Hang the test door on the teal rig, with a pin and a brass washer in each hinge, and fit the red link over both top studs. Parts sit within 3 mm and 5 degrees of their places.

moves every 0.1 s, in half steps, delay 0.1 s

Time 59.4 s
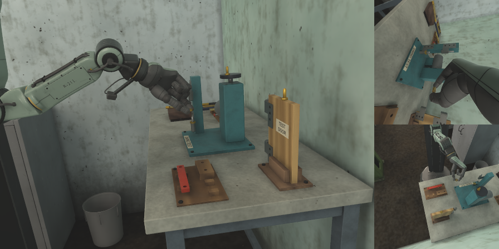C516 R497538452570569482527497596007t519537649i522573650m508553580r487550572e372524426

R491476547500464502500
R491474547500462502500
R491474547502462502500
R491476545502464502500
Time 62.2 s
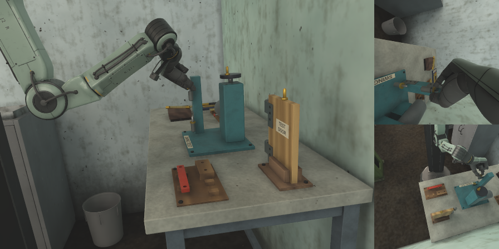C516 R499531491560570539448497585008t520536649i521573650m508553581r487550573e407523431

hold
hold
hold
Rt500502500i500498500
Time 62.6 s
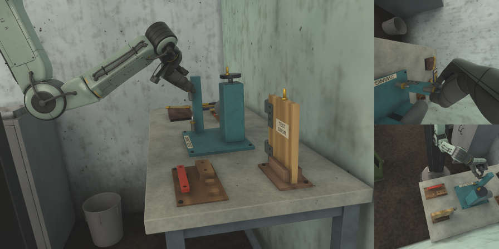C516 R499532491560570539448497585008t520536649i521573650m508553581r487550573e406523430

Rt501500500i500499500
Rt500499500i500501500
hold
Rt500499500i500501500
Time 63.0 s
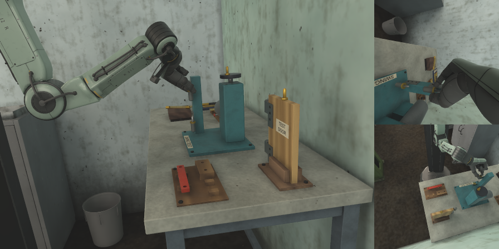C516 R499532491560570539448497585010t520535649i521574651m508553581r487550573e406523430

Rt500499500i500501500
Rt500497500i500503500
Rt500498500
Rt500499500m500500503r500499503
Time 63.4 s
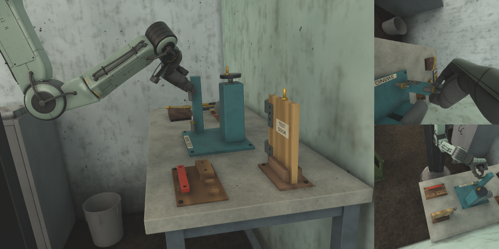C516 R499532491560570539448497585012t520533649i521576650m508553581r487550573e406523430

Rt500501500m500498504r500499505
Rm500499506r500499505
Rr500500504
Ri499501500
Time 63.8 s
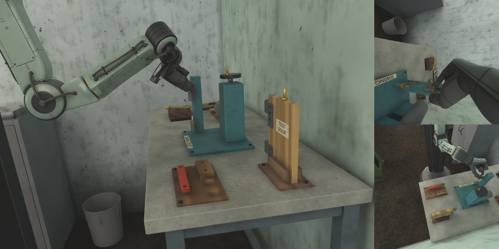C516 R499532491560570539448497585012t520533649i521578651m508552587r487548578e406523430

Rm499501502
hold
R500492500
R500476500m500500501
R500460500
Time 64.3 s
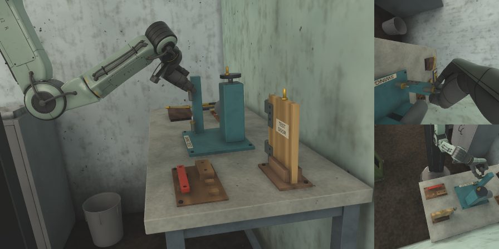C516 R499532491560570539448497585013t520534649i520579651m508553589r487549579e406523430

R500450500
R500450500
R500460500
R502476500
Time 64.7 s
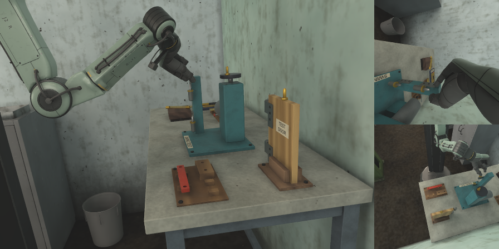C516 R499522491560570539448497585013t520534649i520579651m508552590r487549579e410522431

R500490500
hold
hold
hold
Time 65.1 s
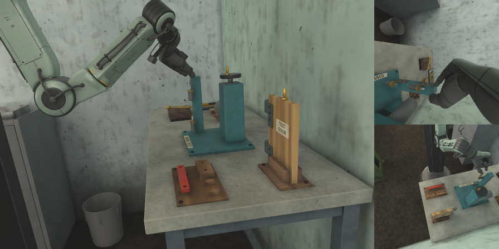C516 R499518491560570539448497585013t520534649i520579651m508552590r487549579e412521432

Rt499499500i500502500m500500501
Rt499489502i500513502m499501511
Rt499473502i504529502m498517540
Rt500463500i508537500m498543555
Rt501465496i507529497m499568544
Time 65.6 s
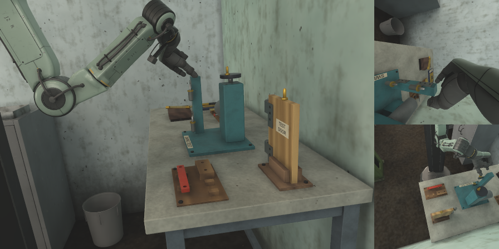C516 R499518491560570539448497585045t519516651i522600653m507559618r487549579e412521432

Rt501478496i507518496m502550519
Rm503529502
Rm502512500
hold
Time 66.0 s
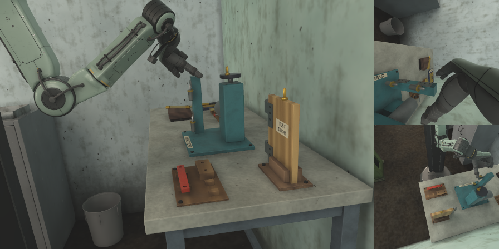C516 R499518491560570539448497585115t520487647i530621651m508622649r487549579e412521432

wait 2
Rm500501500
R502500498500502500500t500507502i500500499m500498500
R503500488500510500500t500511501i500496499m500495499
R506500474500520500500t500513501i500494499m500491500
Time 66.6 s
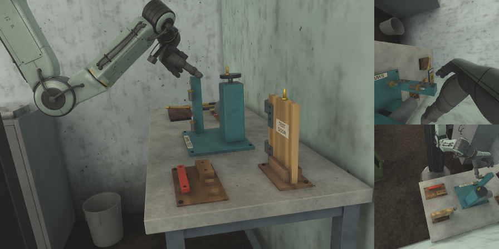C516 R499518491560570539448497585115t520488648i530620651m508625650r487549579e412521431

R509500462500528500500t500511500i500493499m500490500
R511498457500534500500t499510499i500492499m500489500
R515500455500536502500t499510500i500491500m500489500
R517500455498538502500t500510500i500490500m500489500
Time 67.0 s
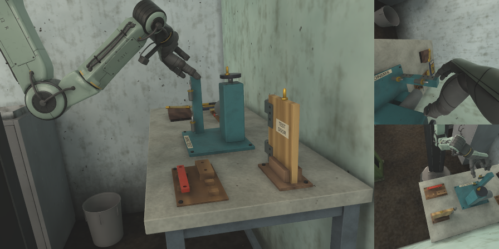C516 R502518483567570526466497594089t520504649i530611650m508613650r487549579e406523430

R521500455498538500500t500511500i501490500m500489500
R523500455498536500500t500510500i500489500m500489500
R525500456498536500500t500509500i500489500m500489500
R529500456500538500500t500509500i500489500m500489500
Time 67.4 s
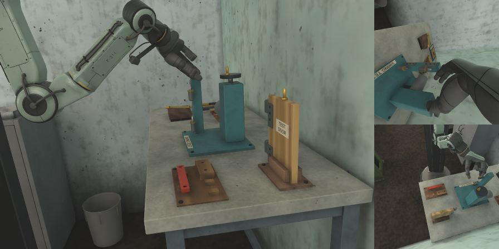C516 R506519472570571506494497600063t519517649i531598650m508599650r487549579e401524429

R531500456500538500500t500509500i500489500m500489500
R533500456498538500500t500509500i500495500m500490500
R537500458498538502500t500502500i500495500m500495500
R541500459500538502500t500503500i500496500m500497500
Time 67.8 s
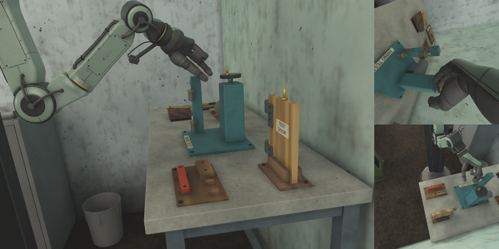C516 R514519460568572483527498596037t519529649i531585650m508584650r487549579e402524429

R543500457500538500500i500497500
R545500457498536500500t500499500i500499500
R545500457498536502500t500501500
R547498457500538500500
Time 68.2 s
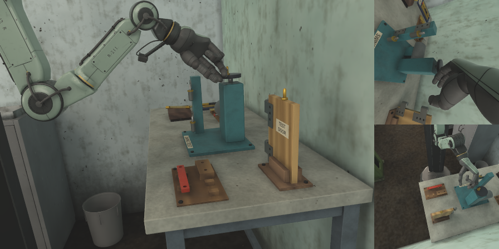C516 R522519450560572467550498587034t519529649i531582650m508582650r487549579e406523430

R549500457500538500500
R549502457500536502500
R549500457500536502500
R549500457498538500500
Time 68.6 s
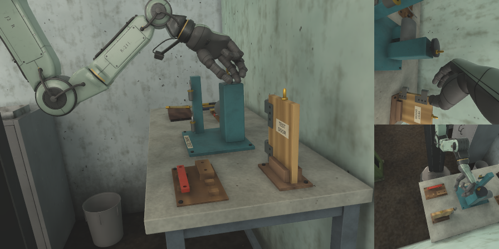C516 R532519440548573451572499569033t519530649i531582650m508582650r487549579e414520432

R549500457498538500500
R547500457500536500500
R549500455502536502500
R549500455500536502500
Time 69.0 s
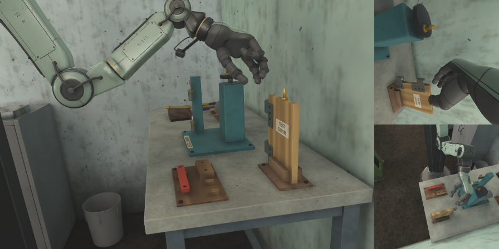C516 R542519429531573440589499546033t519530649i531582650m508582650r487549579e425516434

R549500455500536500500
R545500461500534500500
R534500470500526500500
R521500479500516500500
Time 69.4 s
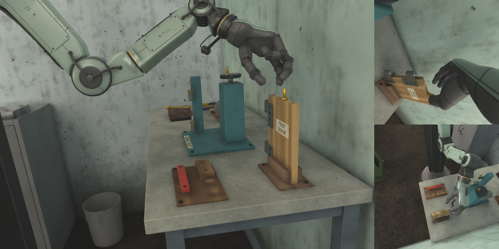C516 R552519419513574434598500519033t519530649i531582650m508582650r487549579e439509435

R511498489
hold
R500500500500500500500
hold
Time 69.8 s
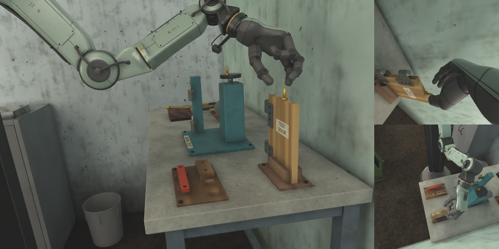C516 R555519416508574434599500512033t519530649i531582650m508582650r487549579e443506435

hold
R500520496
R501542490
R501552488
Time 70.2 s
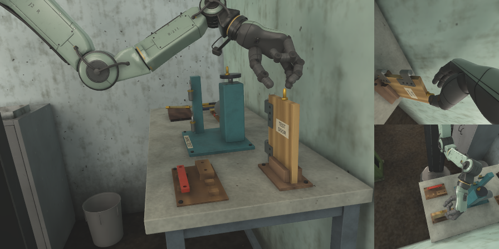C516 R555522416508574434599500512033t519530649i531582650m508582650r487549579e442507435

R501552492
R500548496
R500538498
R500522500
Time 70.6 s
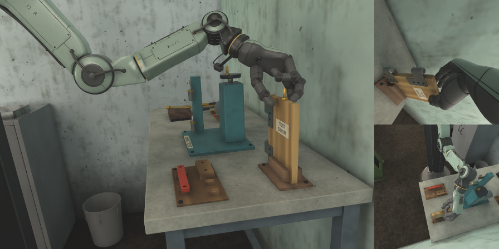C516 R555534414508574433599500512033t519530649i531582650m508582650r487549579e439509434

hold
hold
Rt500502500i500498500m500498500
Rt500505500i500495500m500495500
Rt500505500i500495500m500495500
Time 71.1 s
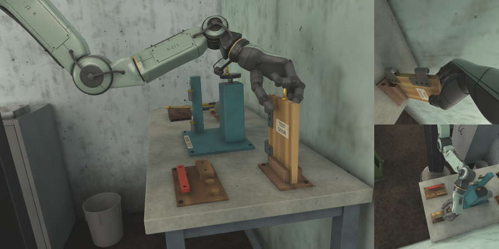C516 R555535414508574434599500512029t519532649i531580650m508580650r487549579e438509434

Rt500505500i500495500m500495500
Rt500505500i500495500m500495500
Rt500505500i500495500m500495500
Rt500505500i500494500m500495500
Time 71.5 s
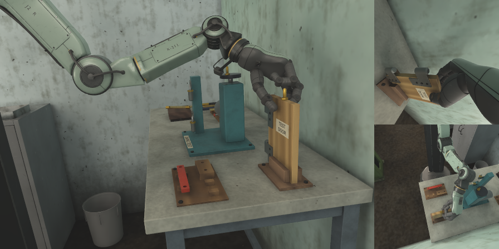C516 R555535414508574434599500512018t520538649i531574650m508574650r487549579e438509434

Rt500505500i500494500m500495500
Rt500501500i500494500m500495500
Rt500504499i500498499m500499499
Rt501510497i499496498m500497498r500500498
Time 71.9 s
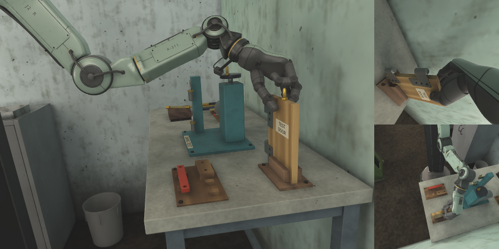C516 R555535414508574434599500512012t519539649i531569651m508570650r487549579e438509434

Rt501517495i499495497m500495497r500500496
Rt502517494i498492497m500493497
Rm499493497r500500497
Rr500500497
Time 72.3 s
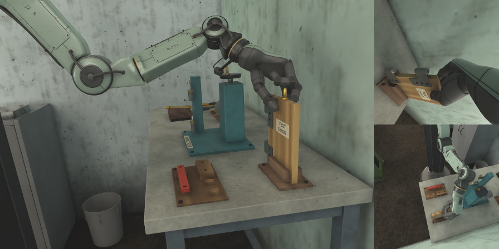C516 R555535414508574434599500512010t520542649i531570650m509570650r487549576e438509434

Rr500500497
Rt502515495r500500497
Rr500501497
hold
Rr500501497
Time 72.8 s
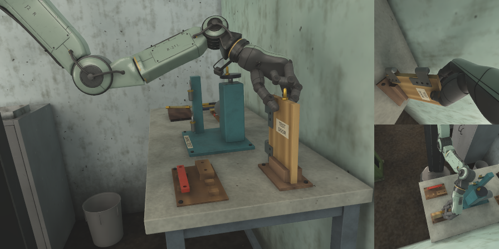C516 R555535414508574434599500512010t520541648i530570650m508570650r487550570e438509434

R500498502
hold
Rr499502499
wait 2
R500494500
R500492500
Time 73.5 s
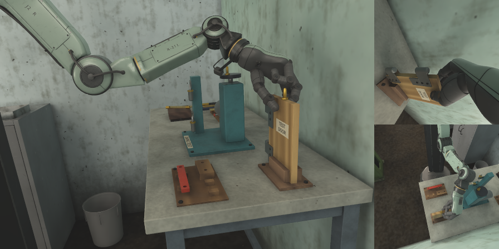C516 R555535414508574434599500512010t520541648i530570650m508570650r486552568e438509434

R500484500
R498476500
R498468500
R498462502
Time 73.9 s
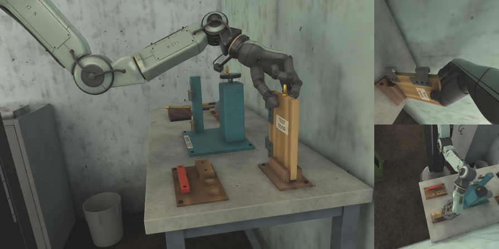C516 R555532414508574434599500512010t520541648i530570650m508570650r486552568e439509434

R496452506
R489450511t500515495i499491497
R477454518
R464464528
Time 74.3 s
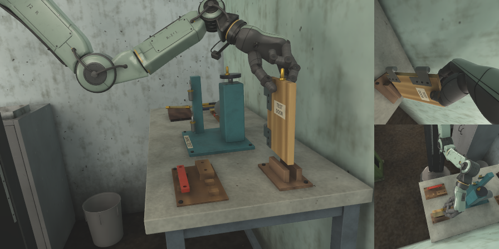C516 R554522416508574434599500512010t520541648i531570650m508570650r486552568e440508435

R449472539
R436478550
R426488557
R420494563
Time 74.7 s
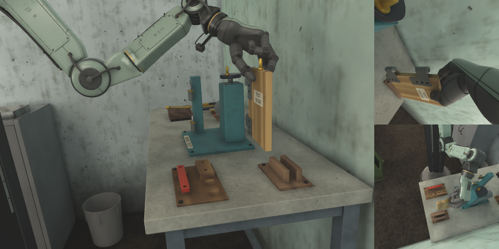C516 R542517425509574434599500512010t520542648i531570650m508570650r486552568e435511438

R417498565
R417500565
R419500567
R423500569
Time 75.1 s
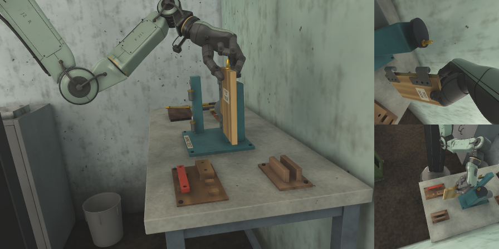C516 R524517439509574434599499512010t520541648i531570650m508570650r486552568e423516442

R431500573
R439500576
R451502577
R463502576
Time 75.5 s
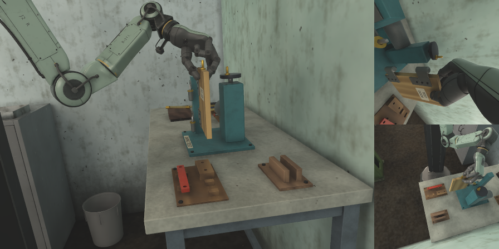C516 R509517455509574434599499512010t520541648i531570650m508570650r486552568e415518446

R473500570
R482500561
R491500545
R496498532
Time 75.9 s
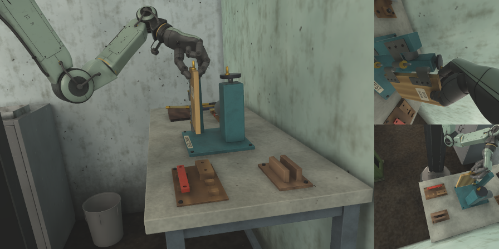C516 R504517470508574433599500512010t520542648i531570650m508570650r486552568e414517452

R497498518
R499498510
R500498504
hold
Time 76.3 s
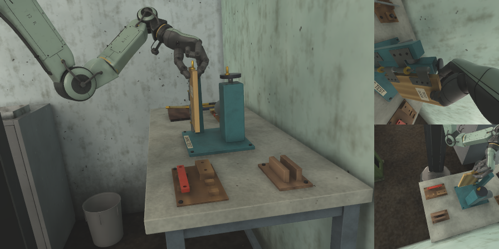C516 R504518473508574433599500512010t520542648i531570650m508570650r486552568e415516455

hold
hold
hold
hold
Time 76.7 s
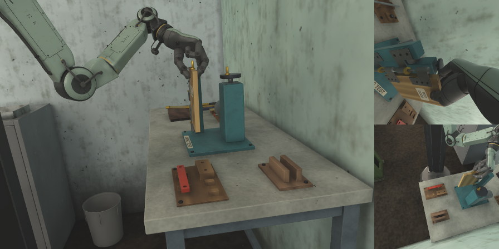C516 R504518473508574434599500512010t520542648i531570650m508570650r486552568e415516455

R498498498
hold
hold
hold
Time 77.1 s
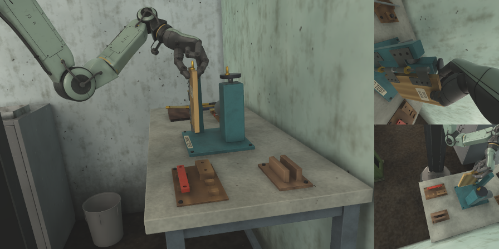C516 R503518473508574434599500512010t520542648i531570650m508570650r486552568e415516455

R500498500498498498500
R498502500498496496500t499514496
R496504500498496496500
R496504500
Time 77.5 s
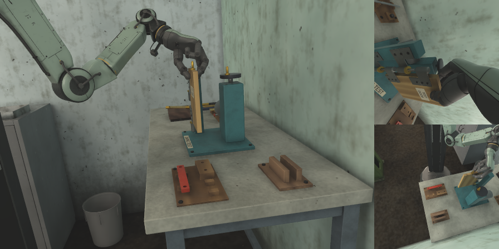C516 R503518473510574433599498514010t520541648i531570650m508570650r486552568e414517454

R498504500498498500500
R500506500
R500508500
R500508500
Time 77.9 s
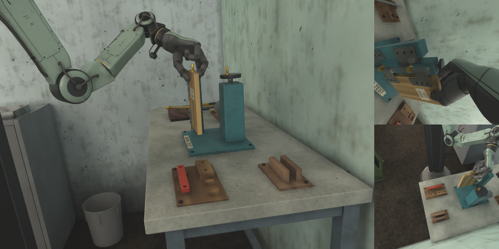C516 R503520473511573432599498515010t519541649i531570650m508570650r486552568e412518453

R498506500
hold
R500502502500500500500
hold
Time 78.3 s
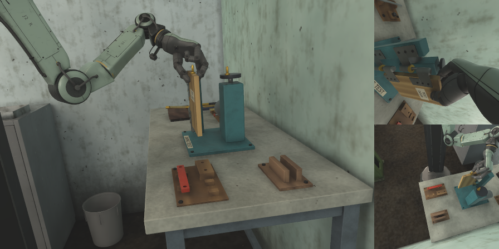C516 R503521473512573433599498515010t519541649i531569650m508570650r486552568e412518452

R500500504t501515495m500492496
R498494502
R498488502
R500484502
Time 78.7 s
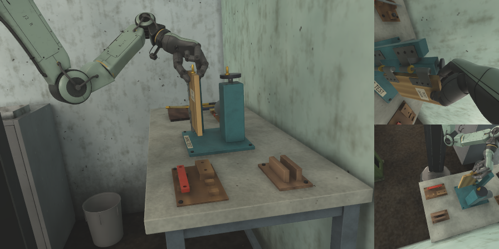C516 R503520473511573433599498515010t519541649i531569650m508570650r486552568e412518453

R500484500
R498488500
hold
hold
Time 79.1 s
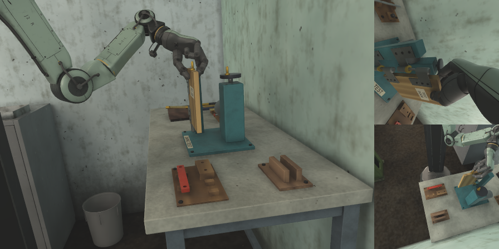C516 R503518473511573433599498515010t519541649i531569650m508570649r486552568e413517453

hold
hold
hold
hold
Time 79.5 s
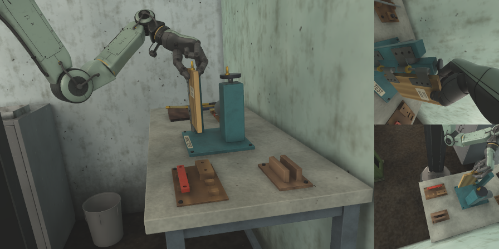C516 R503518473511573433599498515010t519541649i531569650m508570649r486552568e413517453

hold
Rt501516495m499493497
hold
hold
